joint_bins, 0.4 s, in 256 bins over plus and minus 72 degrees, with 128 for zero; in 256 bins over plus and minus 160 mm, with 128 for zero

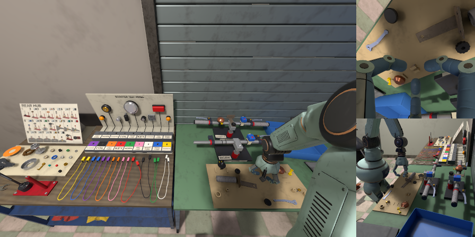R joints 28 20 123 -21 27 -27, 335 -246 116, -2 -23 -97, 95 29 -10, 33, tips 0 -25 133, 21 12 133, -21 12 132. Torso joints 279. Base. Camera 57 207 740, 77 -2 -64, -3 -100 0

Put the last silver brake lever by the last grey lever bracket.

149 134 125 160 128 99 59 128 128 128 128 128 128 128 128 128 128 128 128 128
